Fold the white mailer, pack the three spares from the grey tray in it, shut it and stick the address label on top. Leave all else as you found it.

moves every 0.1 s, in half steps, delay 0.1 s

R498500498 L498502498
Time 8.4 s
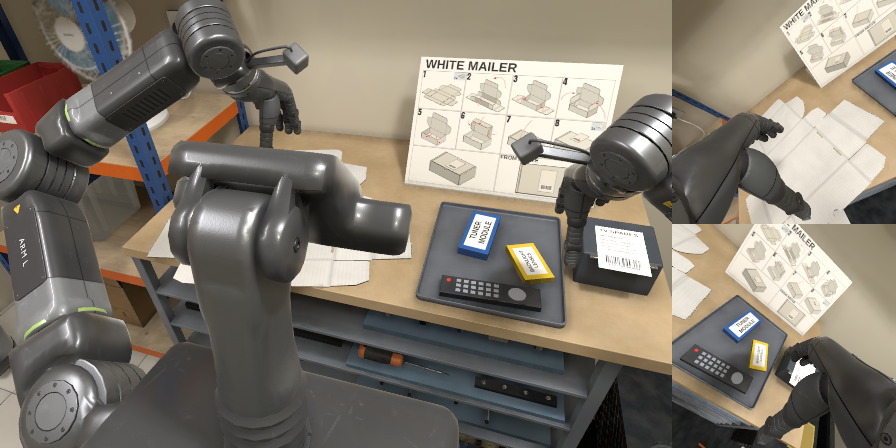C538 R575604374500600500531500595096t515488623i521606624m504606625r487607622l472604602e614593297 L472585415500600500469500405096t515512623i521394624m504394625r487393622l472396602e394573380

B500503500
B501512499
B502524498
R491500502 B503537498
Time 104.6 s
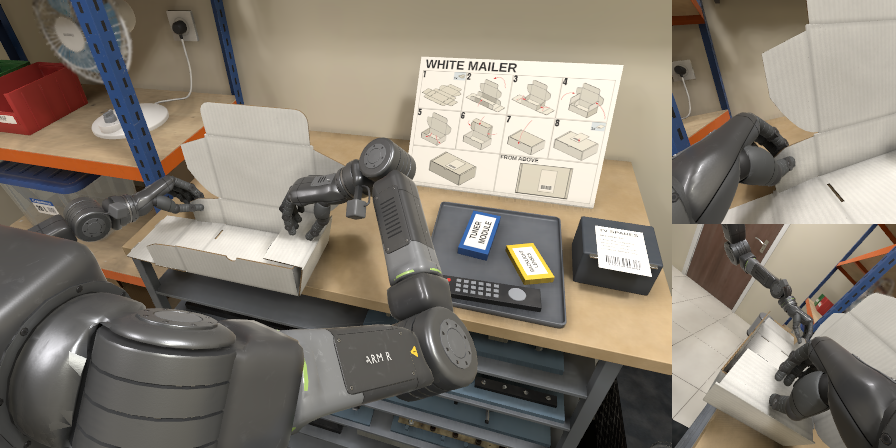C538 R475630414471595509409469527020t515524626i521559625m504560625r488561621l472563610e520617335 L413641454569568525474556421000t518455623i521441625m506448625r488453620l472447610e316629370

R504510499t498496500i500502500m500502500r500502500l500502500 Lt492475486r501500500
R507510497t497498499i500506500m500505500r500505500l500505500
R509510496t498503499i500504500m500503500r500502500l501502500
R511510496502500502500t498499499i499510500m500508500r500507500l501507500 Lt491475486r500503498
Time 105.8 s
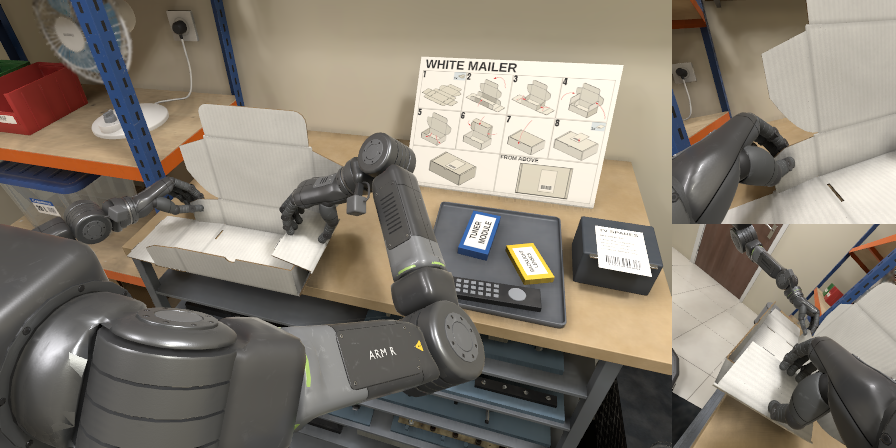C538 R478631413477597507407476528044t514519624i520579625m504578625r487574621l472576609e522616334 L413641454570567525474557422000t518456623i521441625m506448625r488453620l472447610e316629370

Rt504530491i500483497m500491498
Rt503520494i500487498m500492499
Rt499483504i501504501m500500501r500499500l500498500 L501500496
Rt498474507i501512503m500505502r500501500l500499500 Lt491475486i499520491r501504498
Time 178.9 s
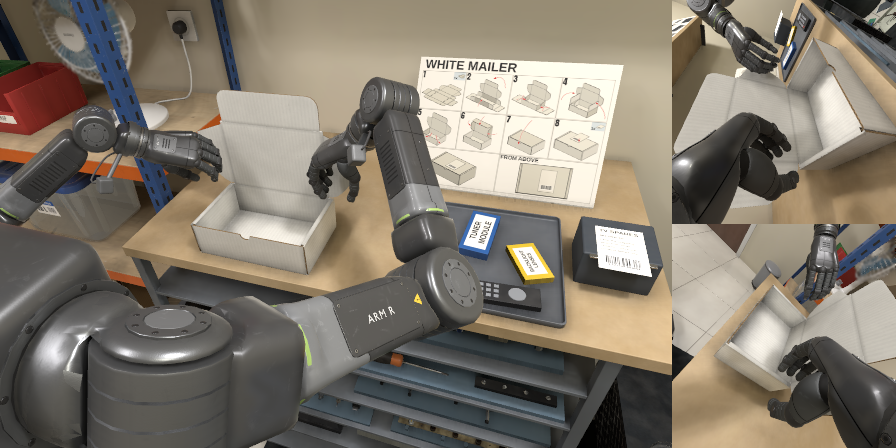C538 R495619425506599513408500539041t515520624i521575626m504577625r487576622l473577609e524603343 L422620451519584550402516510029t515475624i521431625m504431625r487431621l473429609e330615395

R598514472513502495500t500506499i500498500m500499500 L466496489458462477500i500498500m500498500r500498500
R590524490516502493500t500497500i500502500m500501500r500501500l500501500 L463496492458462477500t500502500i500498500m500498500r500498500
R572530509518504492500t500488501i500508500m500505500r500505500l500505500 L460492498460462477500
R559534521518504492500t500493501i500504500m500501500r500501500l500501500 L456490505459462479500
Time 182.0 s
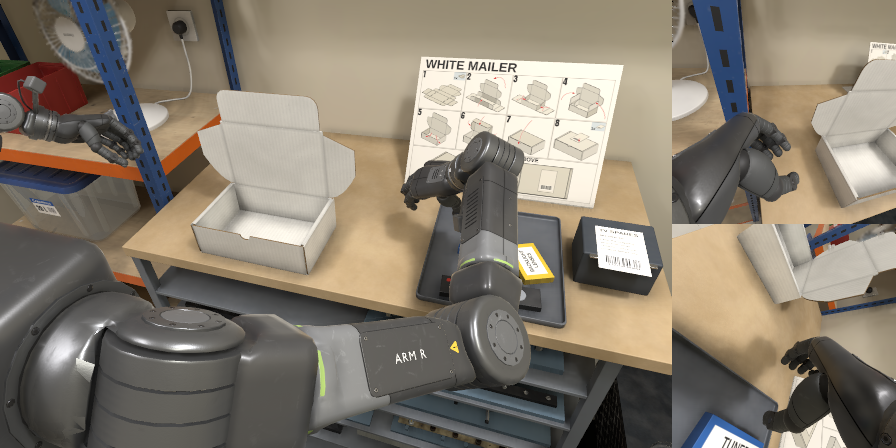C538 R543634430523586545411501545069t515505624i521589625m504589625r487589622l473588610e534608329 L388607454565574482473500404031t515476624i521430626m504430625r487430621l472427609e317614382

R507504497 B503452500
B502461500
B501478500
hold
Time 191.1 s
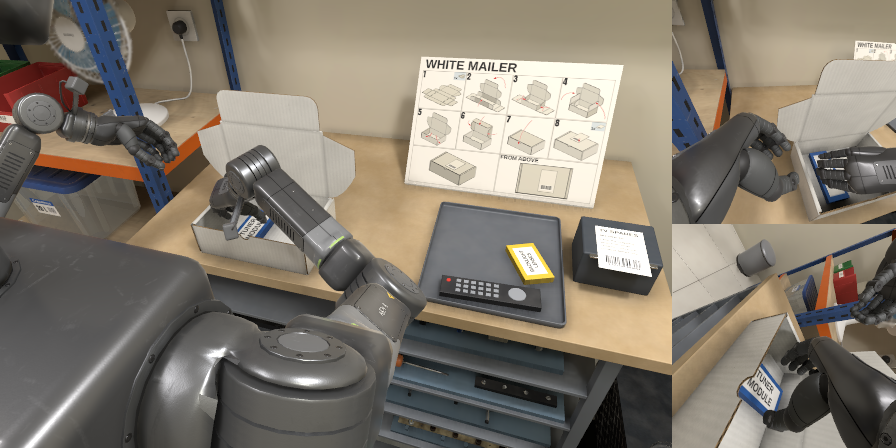C538 R443635438517587547406499534067t515506624i521588626m504588626r487588622l473589609e508615355 L407607449564574482473500404031t515476624i521430626m504430625r487430621l472427609e337614377

R584448471500494500500
R608482464498492500500
R617496459498490500500
R619504458498490500500
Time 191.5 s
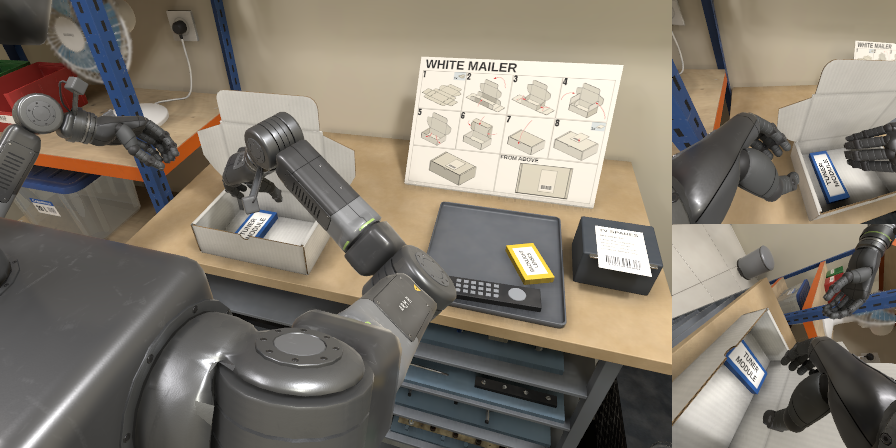C538 R456622433515586548405499531067t515506624i521588626m504588626r487588622l473589609e520611353 L407607449564574482473500404031t515476624i521430626m504430625r487430621l472427609e337614377

R617506459500490500500
R617506459500490500500t500504500m500499500
R617506459500490500500t500508500i500498500m500498500
R617504457498490500500t500501500i500502500m500499500
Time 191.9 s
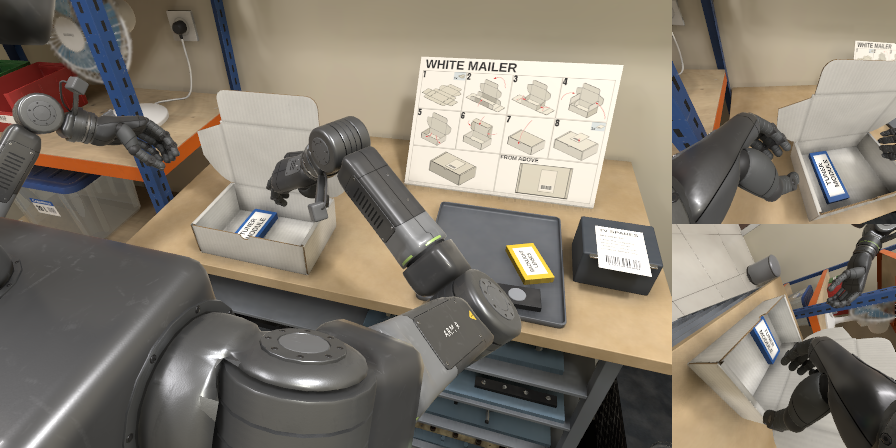C538 R479622426512586549403499524066t515507624i521588626m504588626r487588622l473589609e536612341 L407607449564574482473500404031t515476624i521430626m504430625r487430621l472427609e336614376

R619504458498490500500t500497500i500499500
R617504459500490500500m500501500
R619508462500492500500
R620510466500490500500
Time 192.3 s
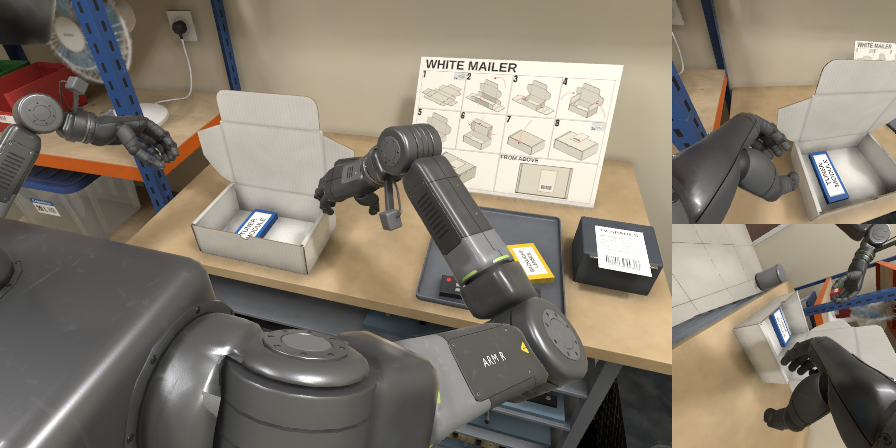C538 R502623418508586550401500517064t515507625i521587626m504587626r487588622l473589609e549611328 L407607449564574482473500404031t515476624i521430626m504430625r487430621l472427609e336614376

R619516470498490500500
R620520474498490500500
R620522476498490498500
R621522479500490498500
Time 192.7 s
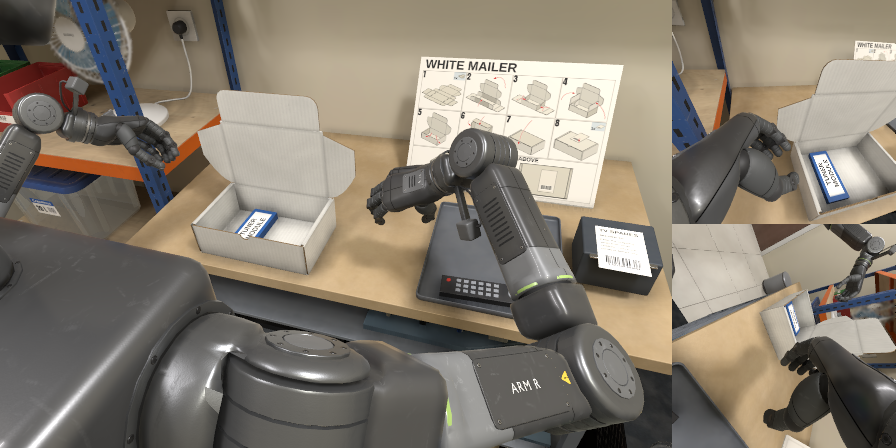C538 R525625412505587550401499510065t515507624i521587626m504587626r487588622l473589609e556608317 L407607449564574482473500404031t515476624i521430626m504430625r487430621l472427609e336614376

R621522479500490498500
R619522478500490500500
R619520480500490500500
R619522478500490500500
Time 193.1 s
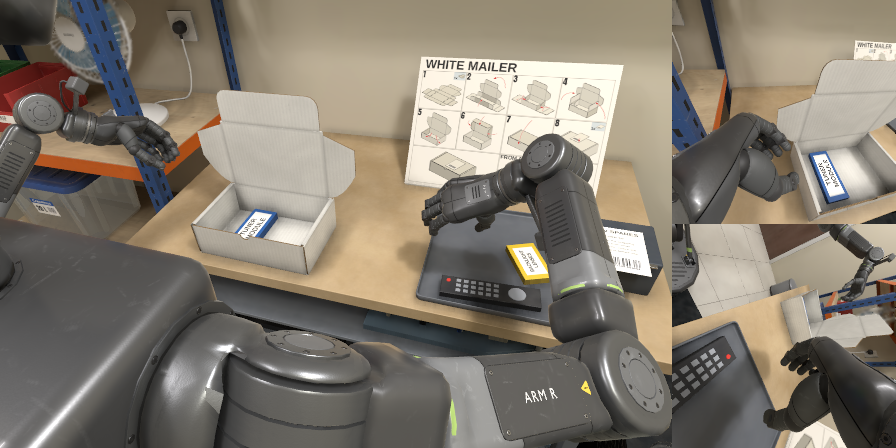C538 R549629408501587550400500503065t515507624i521587626m504587626r487588622l473589609e559605314 L407607449564574482473500404031t515476624i521430626m504430625r487430621l472427609e336614376

R615522479500490498500
R608520482498492498500
R595518485498494498500
R574514487498494498500
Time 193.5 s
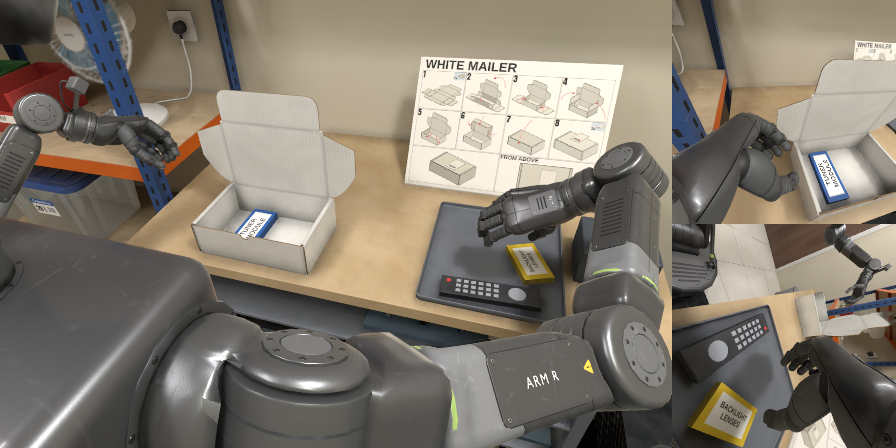C538 R572633404497586550400499496065t515507624i521587626m504587626r487588622l473589609e559599320 L407607449564574482473500404031t515476624i521430626m504430625r487430621l472427609e336614376

R541508490
hold
hold
hold
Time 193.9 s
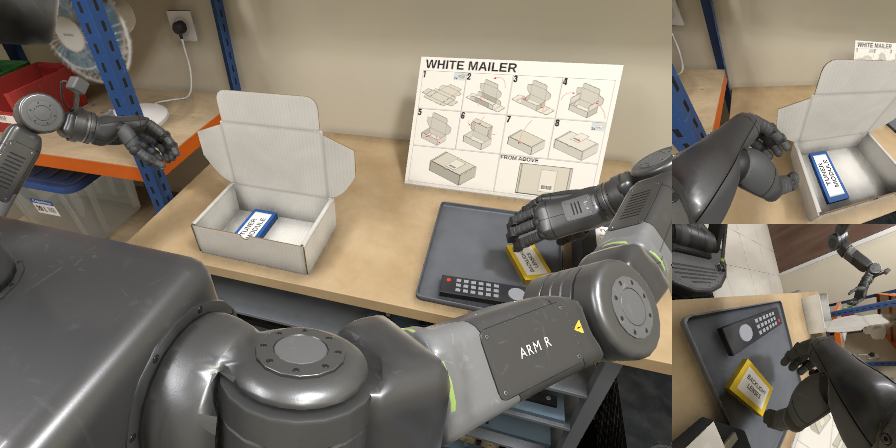C538 R582635402496587550400499493065t515507624i521587626m504587626r487588622l473589609e558593327 L407607449564574482473500404031t515476624i521430626m504430625r487430621l472427609e336614376

hold
R498502500
hold
R498502500
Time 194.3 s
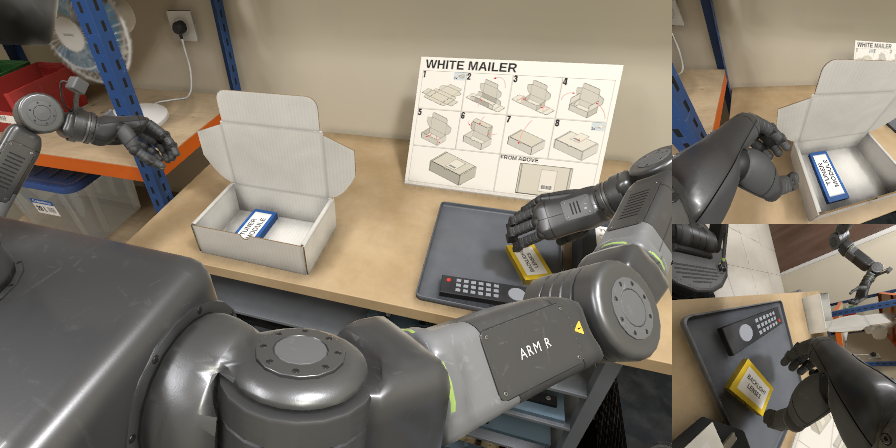C538 R582635402497587550400500494065t515507624i521587626m504587626r487588622l473589609e558593327 L407607449564574482473500404031t515476624i521430626m504430625r487430621l472427609e336614376

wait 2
R497538497
R497570497
R497580497
R500560500
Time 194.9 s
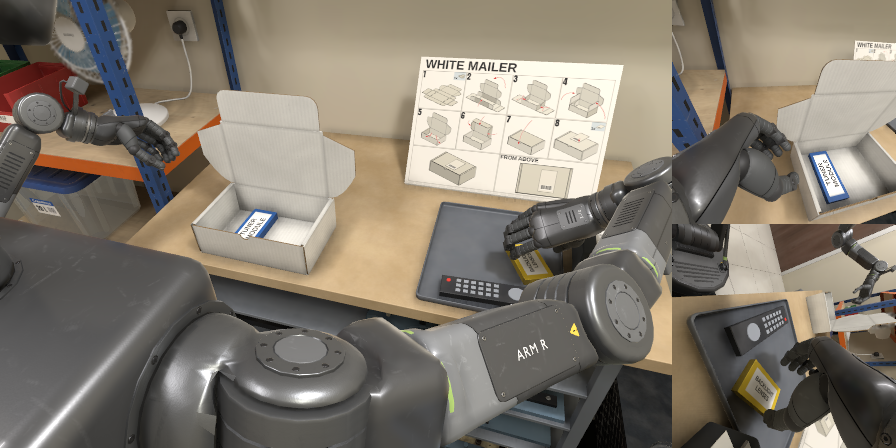C538 R581642402497587549400500494065t515507624i521587626m504587626r487588622l473589609e557595327 L407607449564574482473500404031t515476624i521430626m504430625r487430621l472427609e336614376

R498534500
R498512498
hold
Rt500502500i501499500m500497500r500498500l500499500
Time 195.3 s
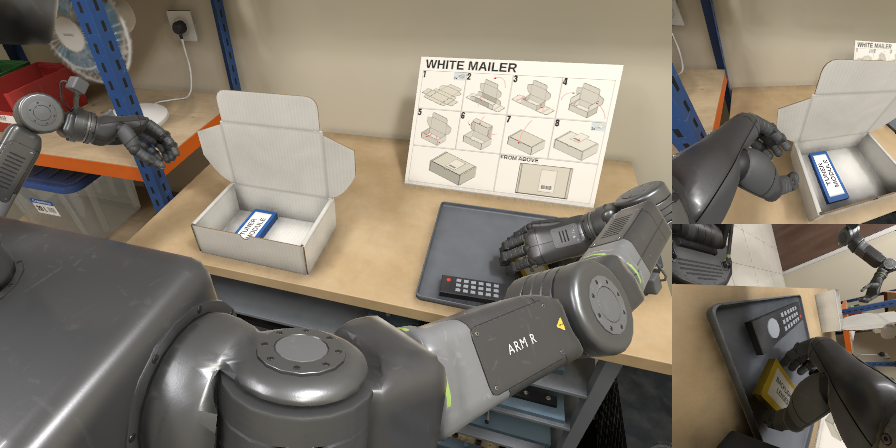C538 R581649402497587550400500494065t515507624i520587626m504587626r487588622l473589609e555596330 L407607449564574482473500404031t515476624i521430626m504430625r487430621l472427609e336614376

Rt500505500i501497500m500495500r500496500l500497500
Rm500495500r500496500
Rt500504500i500496500m500495500r500495500l499501499
Rt500504500m500495500r500495500l499503498
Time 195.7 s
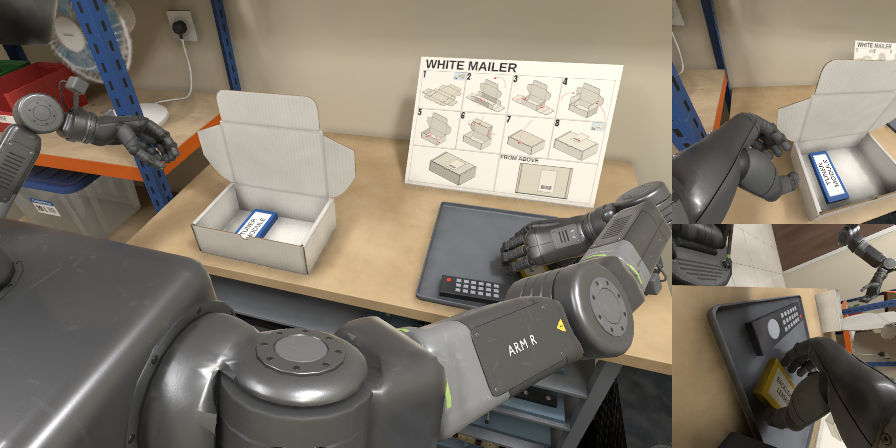C538 R581649402497587550400500494059t515510625i521586626m504583626r487584622l474583611e555596330 L407607449564574482473500404031t515476624i521430626m504430625r487430621l472427609e336614376

Rt500504500i500496500m500494500r500495500l499503498
Rt500504500i501496500m500494500r500495500l499508498
Rt500499500i501496500m500500499r500495500
Ri501496500r500494500
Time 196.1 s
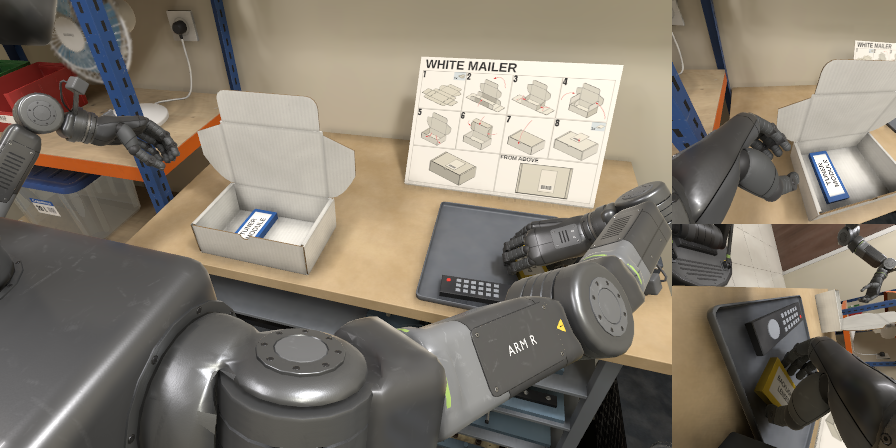C538 R581649402497587550400500494052t515513625i520583626m504578626r488578622l473584611e555596330 L407607449564574482473500404031t515476624i521430626m504430625r487430621l472427609e336614376

Ri500495500r500494500
Rr500494500
Ri500495500r500494500
Ri501495500r500494500
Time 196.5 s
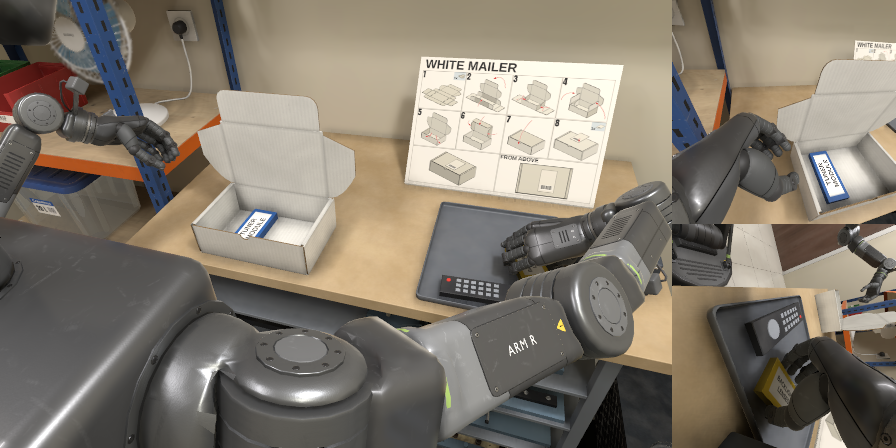C538 R581649402497587550400500494053t515512625i520580626m504579625r488571622l473590609e555596330 L407607449564574482473500404031t515476624i521430626m504430625r487430621l472427609e336614376

Rt500505499i501498499r500505500
Rt501514499i500495499m500497500
Rt501521497i500490498m500495499l500499500
Rt501521497i500488499m500494499
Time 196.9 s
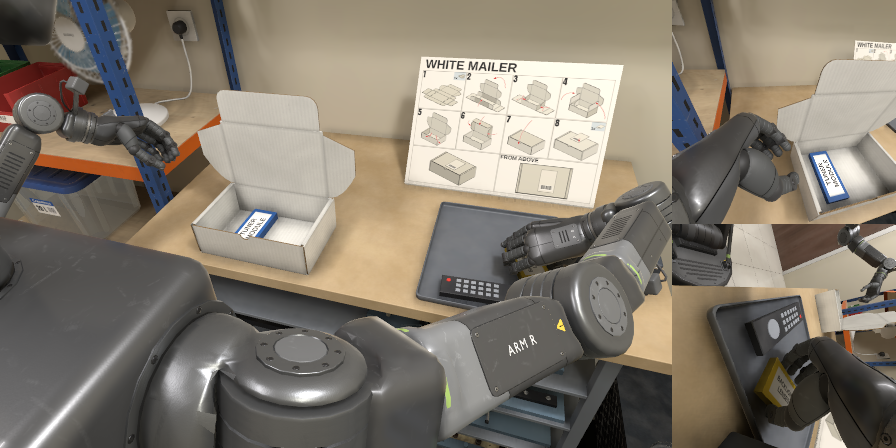C538 R581649402497587550400500494050t515514624i521579625m504579625r488572622l472591609e555596330 L407607449564574482473500404031t515476624i521430626m504430625r487430621l472427609e336614376

Rt501521496i500485498m501493499r500499500l500499500
Rm501493499l500498501
hold
hold
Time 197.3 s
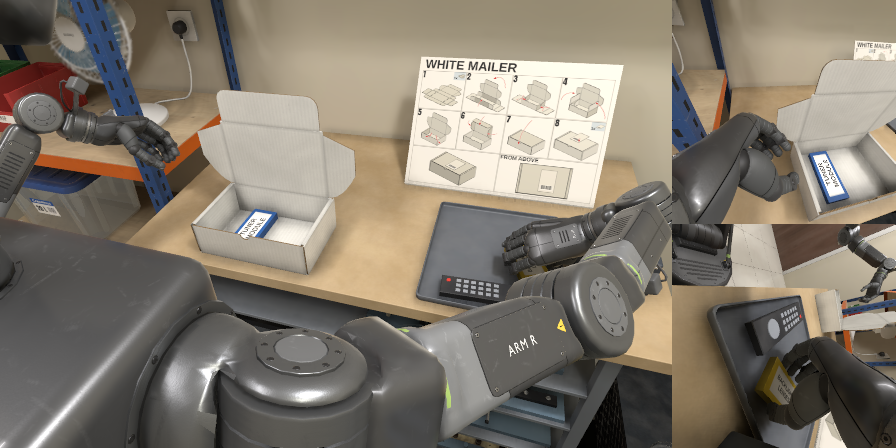C538 R581649402497587550400500494047t515516624i521579625m504578625r488573622l473589609e555596330 L407607449564574482473500404031t515476624i521430626m504430625r487430621l472427609e336614376

R500466500l500501500
R500428500
R492402498502502500500
R478410499e522492464
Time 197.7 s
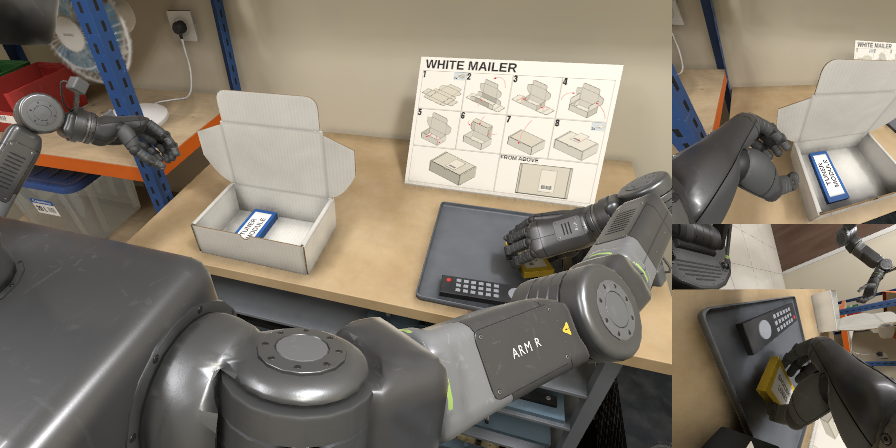C538 R582643403497587549400500494046t515516624i522579625m504576625r488572622l473588610e557595328 L407607449564574482473500404031t515476624i521430626m504430625r487430621l472427609e336614376

R447434501500504500500e519512451
R415458505500506500500e514528444
R389478503500508500500
R381484503502510502500
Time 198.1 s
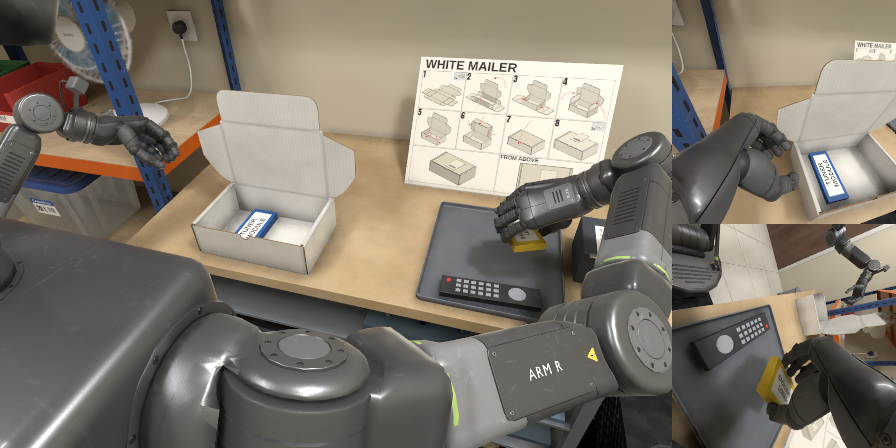C538 R572629403499587550400501497046t515516624i522579625m504576625r488572622l473588610e561598318 L407607449564574482473500404031t515476624i521430626m504430625r487430621l472427609e336614376

R376488504502510502500
R378488505502510502500t503520496
R378488505502510500500
R378490505502510500500
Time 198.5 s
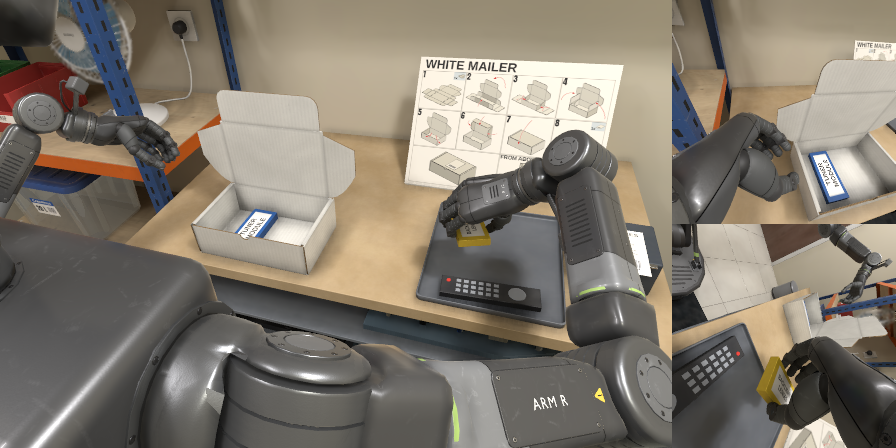C538 R549626404502587550400501504046t515516624i522579625m504576625r488572622l473588610e561604311 L407607449564574482472500404031t515476624i521430626m504430625r487430621l472427609e336614377

R376490504500508502500
R378490505500508502500
R378490509500510502500
R378492515502510500500
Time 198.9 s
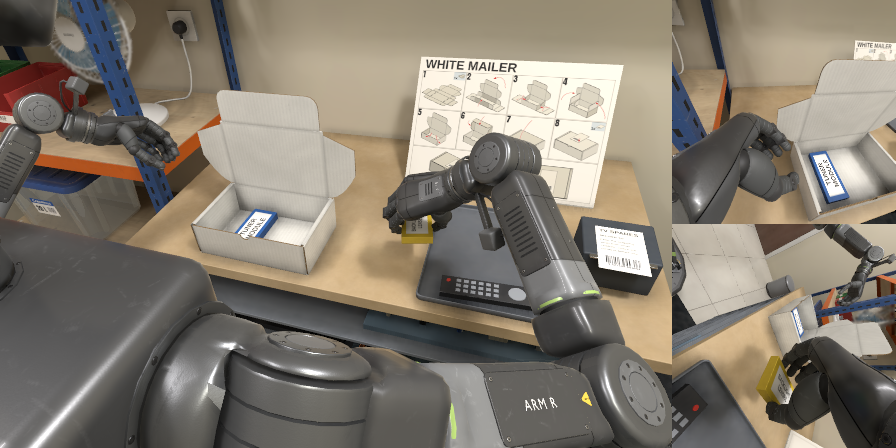C538 R525624405506587549401500510046t516516624i522579625m504576625r488572622l473588610e558608312 L407607449564574482472500404031t515476624i521430626m504430625r487430621l472427609e337614377

R384494527502512500500
R388500538502512500500
R390502546502512502500
R389504550500512502500
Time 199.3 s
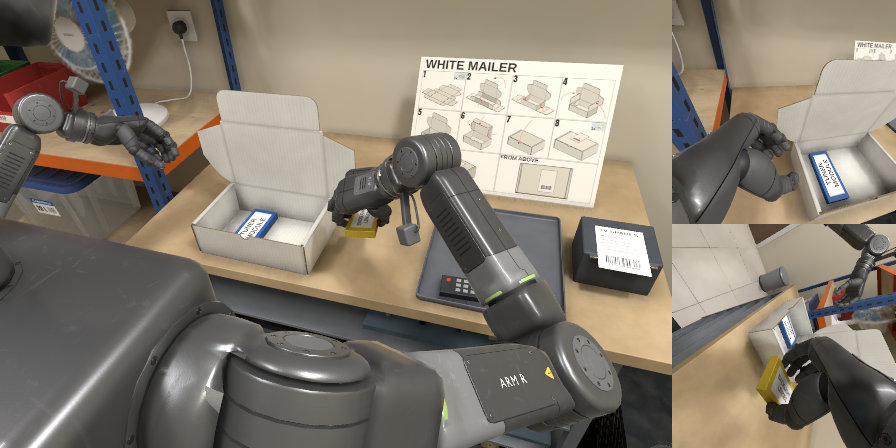C538 R501622410510587549402501519046t516516624i522579625m504576625r488572622l473588610e551612323 L407607449564574482473500404031t515476624i521430626m504430625r487430621l472427609e337614377

R391504551500514500500
R391504551502514500500
R393506551502514500500
R395512549502512500500
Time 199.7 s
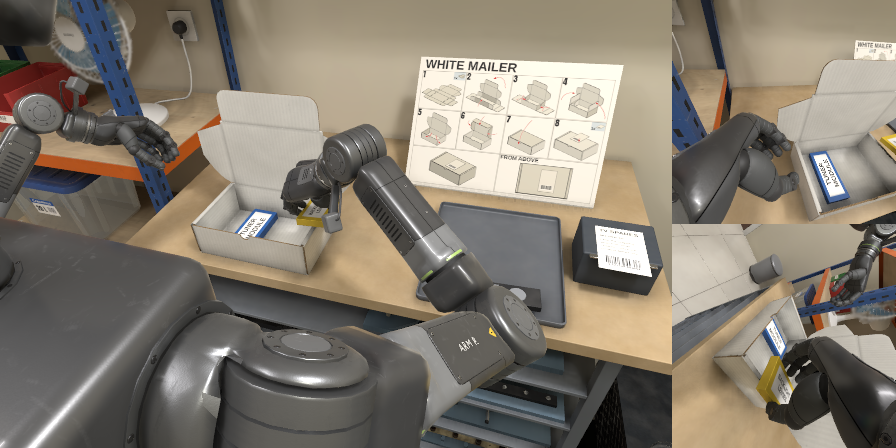C538 R479623421514587548404500527046t516516624i522579625m504576625r488572622l473588610e538614338 L407607449564574482473500404031t515476624i521430626m504430625r487430621l472427609e336614377

R418534542500510500500
R447560530500506500500
R480584516
R497594505
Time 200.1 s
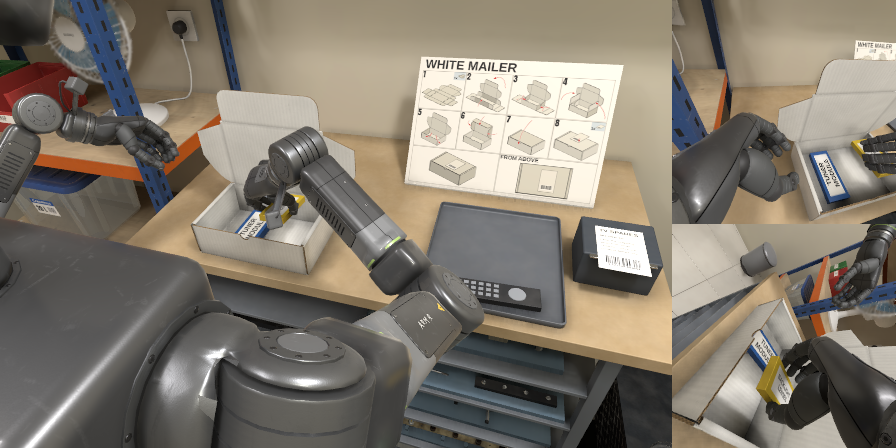C538 R462629430517587546406500534046t516516624i522579625m504576625r488572622l473588610e524615348 L406607449564574482473500404031t515476624i521430626m504430625r487430621l472427609e336614377

R504584501
R504564499502500500500
R502544498
R503534497t501517497i499486498m500496499
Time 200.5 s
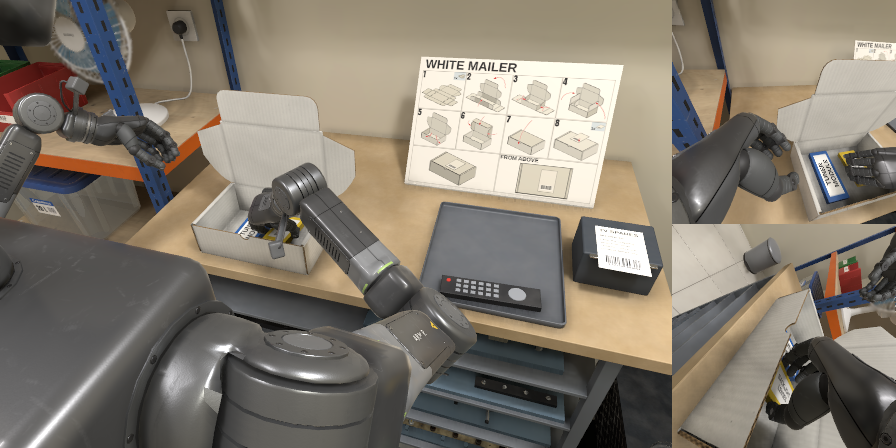C538 R462645431517587547406500534046t516516624i522579625m504576625r488572622l473588610e522622343 L407607449564574482472500404031t515476624i521430626m504430625r487430621l472427609e337614377

R500522498t500507499i499494499m500498499
Rt500499500i500501500m500501500l500501500
Rr500501500
Rt500499500i500502500m500503501r500503500l500502499
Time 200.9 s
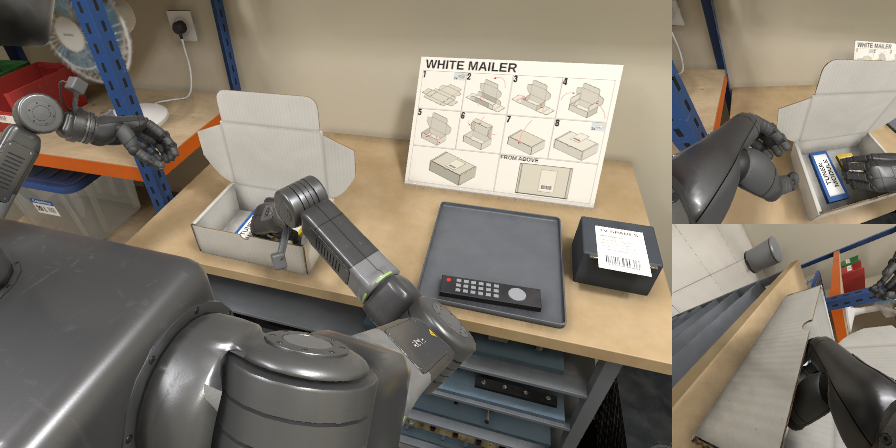C538 R462649431517587547406500534048t516515624i521580625m504576624r488572622l473588610e522624342 L407607449564574482473500404031t515476624i521430626m504430625r487430621l472427609e337614377

Rt500499500i500502500m500504501r500504500l500503499
Rt500496500i500504500m500507501r500506500l500505498
Rt500494500i500504500m501508500r500510500l500505498
Rt499496500m500505500r500509500l500502499
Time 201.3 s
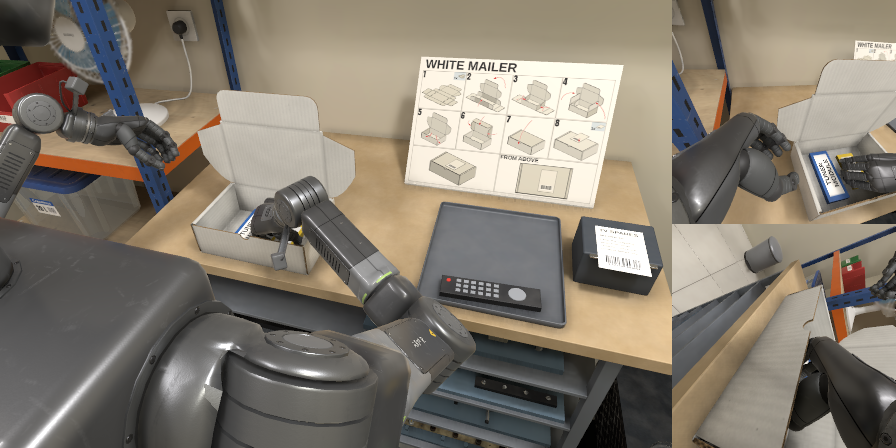C538 R462650431517587547406500534054t516512624i521583625m504580625r488577622l472592608e522624342 L407607449564574482473500404031t515476624i521430626m504430625r487430621l472427609e337614377

Rm500502500l499502500
Rl499500500
Rl500499500
Rl500497501
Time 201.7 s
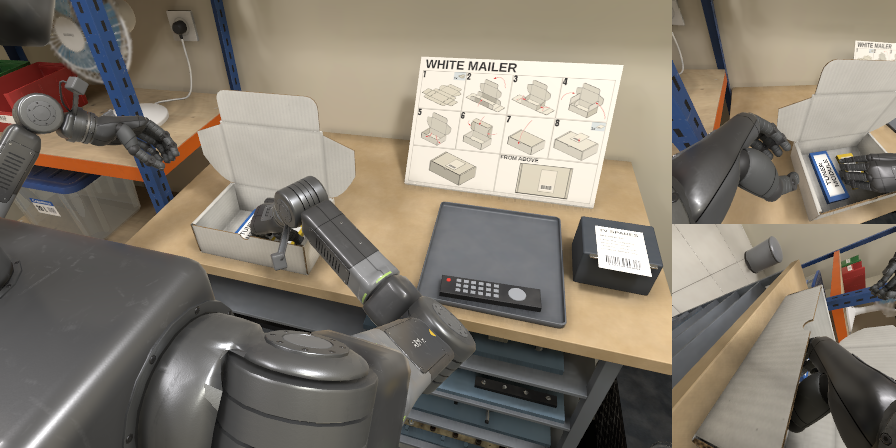C538 R462650431517587547406500534062t515508624i521586625m504585625r488585622l472593608e522624342 L407607449564574482473500404031t515476624i521430626m504430625r487430621l472427609e337614377

Rl500497501
Ri500499500l500497501
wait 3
R503500497
hold
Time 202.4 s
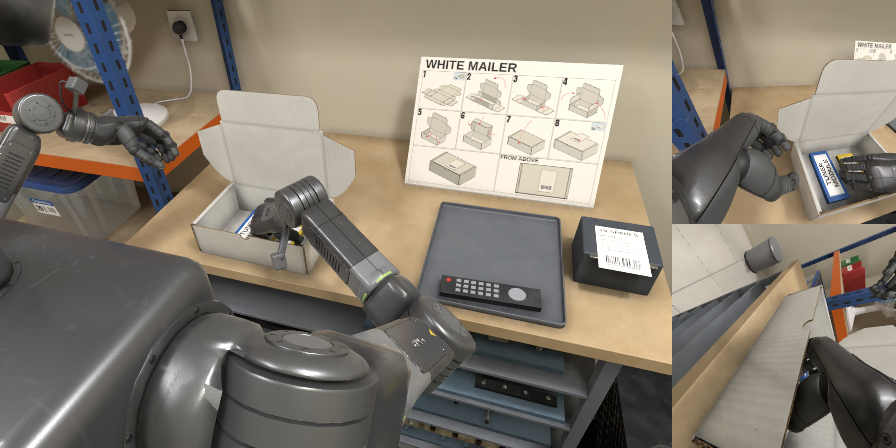C538 R462649431517587547406500534062t515508624i521585625m504585625r488586622l472588609e522624342 L407607449564574482473500404031t515476624i521430626m504430625r487430621l472427609e337614377

hold
hold
R502456498
R502410498
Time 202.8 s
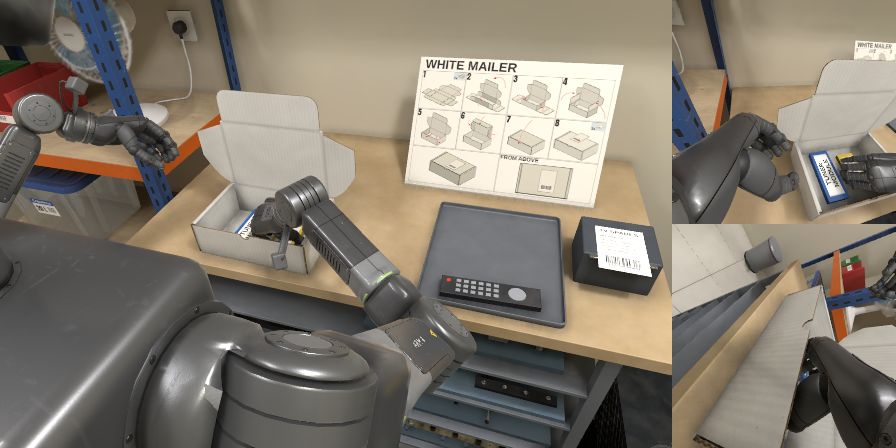C538 R462649431517587547406500534062t515508624i521585625m504585625r488586622l472588609e522624342 L407607449564574482473500404031t515476624i521430626m504430625r487430621l472427609e337614377

R505378497500502500500
R512392492498506502500t500501500m500499500l500499500
R542416484497518505500
R575444475496532511500t500502500m500500501r500499500l500499500
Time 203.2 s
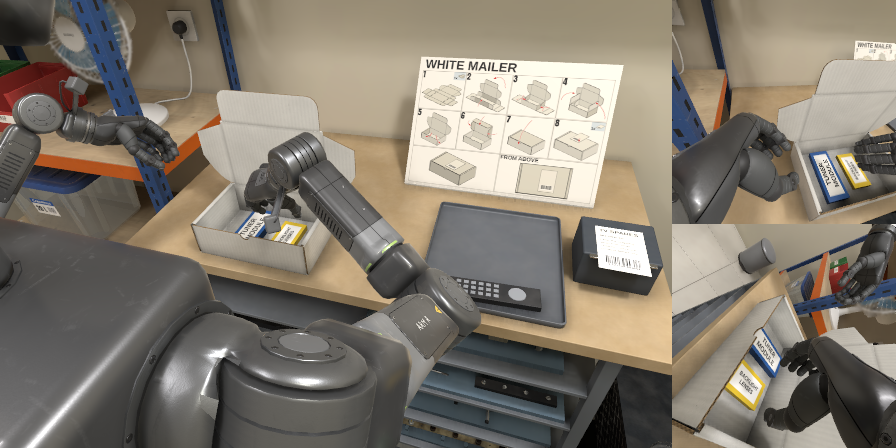C538 R463627430518587546407500537061t515509624i521585625m504585625r488586622l473587609e524616347 L406607449564574482473500404031t515476624i521430626m504430625r487430621l472427609e337614377

R601476466493542515500t500501500m500499500
R610494464492544517500m500499500l500499500
R614502465490546516500i500499500
R612504464490546516500t500501500i500498500m500499500r500499500l500499500
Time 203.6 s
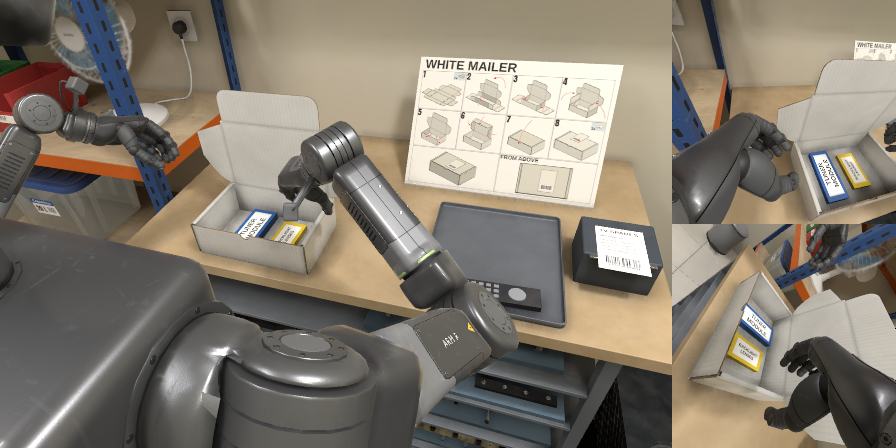C538 R483622424520591537421493561060t515510624i521585625m504584625r488585622l473586609e534616341 L407607449564574482472500404031t515476624i521430626m504430625r487430621l472427609e337614377

R612504464491548514500t500505500m500499500
R612504462493548515500t500501500r500499500
R611506460493548515500
R609512458490548516500
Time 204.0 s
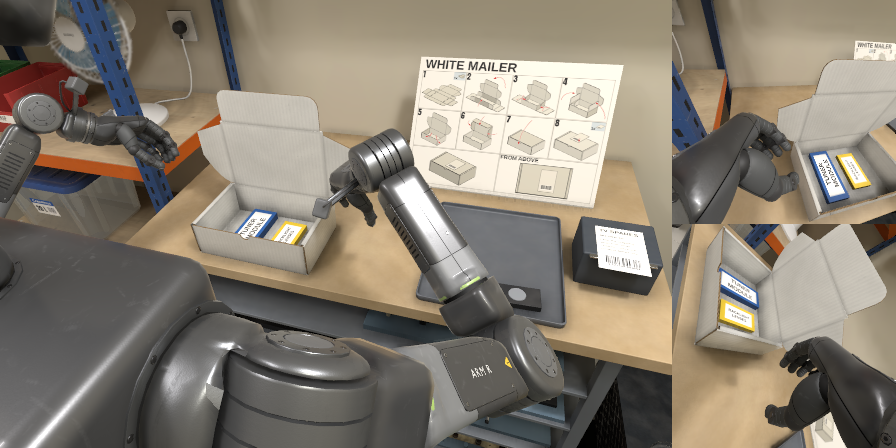C538 R505623417520595525446489584056t515512624i521583625m504583625r488584622l473585609e543618329 L407607449564574482473500404031t515476624i521430626m504430625r487430621l472427609e336614377

R608520453490548516500
R605526451492548517500
R603528446492548517500
R601528446490548516500
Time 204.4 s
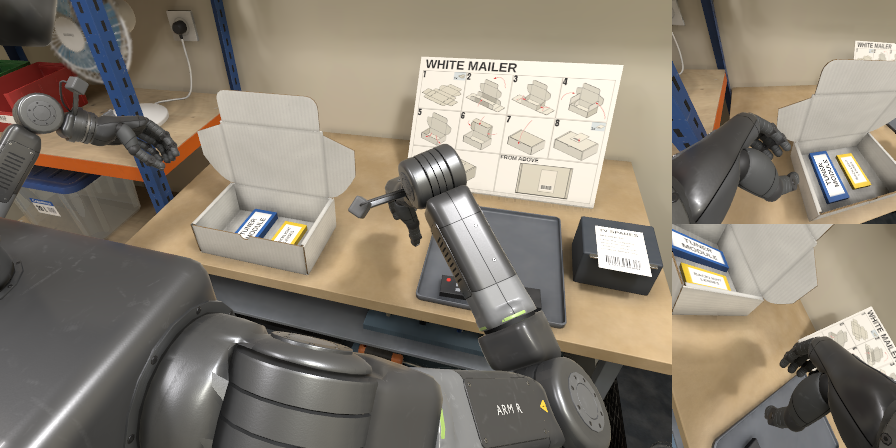C538 R526627407514598513478490597057t515511624i521583625m504583625r488584622l473585609e550619315 L407607449564574482473500404031t515476624i521430626m504430625r487430621l472427609e336614377

R603530446490548516500
R603530446490548516500
R603530446490548516500
R597528449491546514500
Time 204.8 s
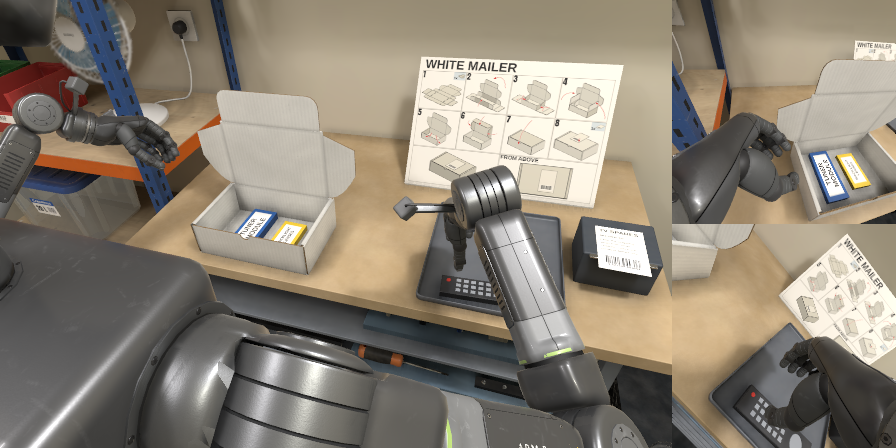C538 R546632396505600504511496599057t515511624i521583625m504583625r488584622l473585609e554619302 L407607449564574482473500404031t515476624i521430626m504430625r487430621l472427609e336614377

R564520467494530509500
R525508487
R502502498500502500500
hold
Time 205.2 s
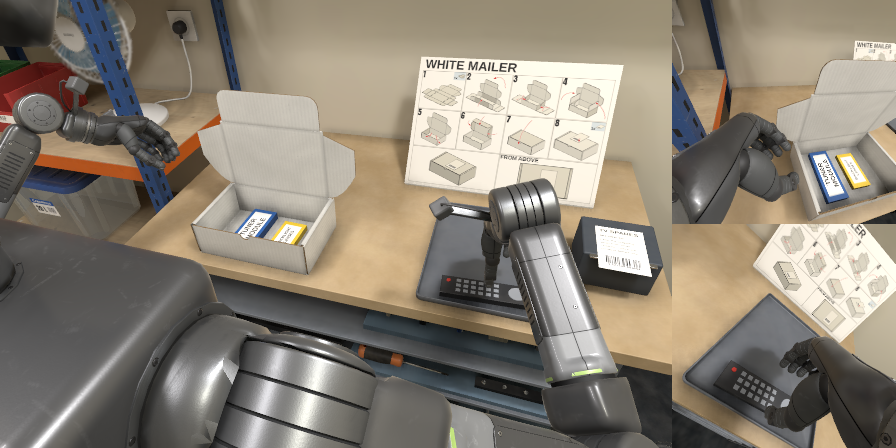C538 R557635390499600500529500596057t515511624i521583625m504583625r488584622l473585609e556617295 L407606449564574482473500404031t515476624i521430626m504430625r487430621l472427609e336614377

hold
R499534496500498500500
R499564494500496500500
R499572494
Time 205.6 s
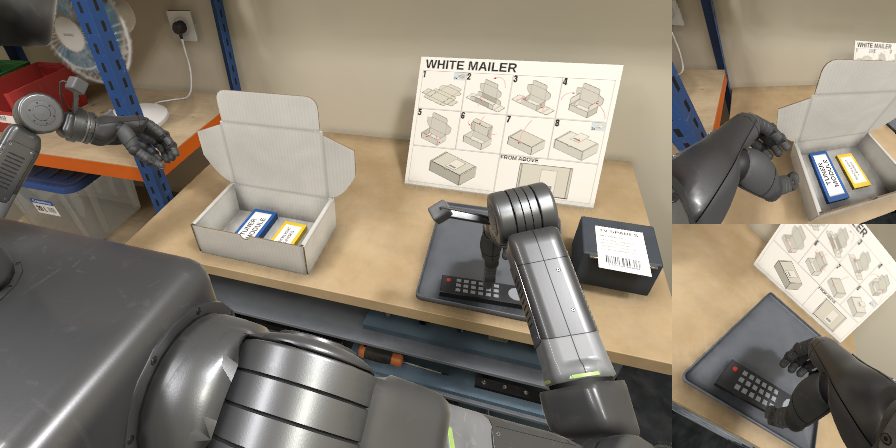C538 R557639390500600500529500596057t515511624i521583625m504583625r488584622l473585609e556618294 L407607449564574482473500404031t515476624i521430626m504430625r487430621l472427609e336614377

R500552498
R501530504
R502512509
R504504511
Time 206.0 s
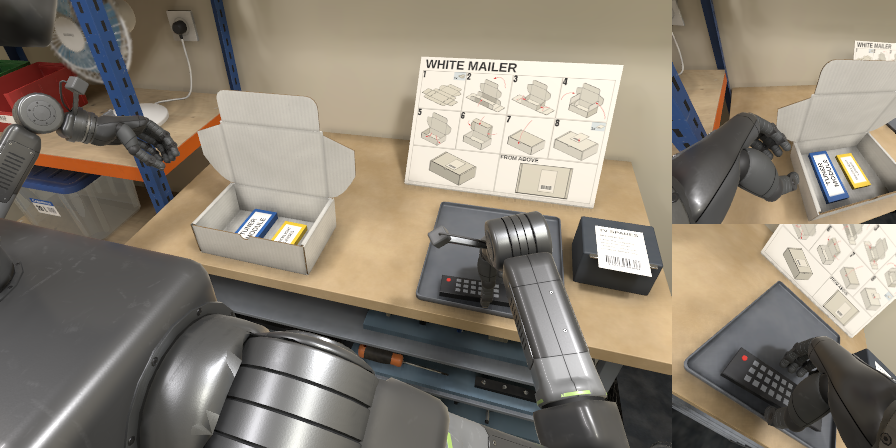C538 R557648390500600500528500596057t515510624i521583625m504583625r488584622l473585609e553621291 L407606449564574482473500404031t515476624i521430626m504430625r487430621l472427609e337614377

R504504511
R502508509
R501512504
R502512500
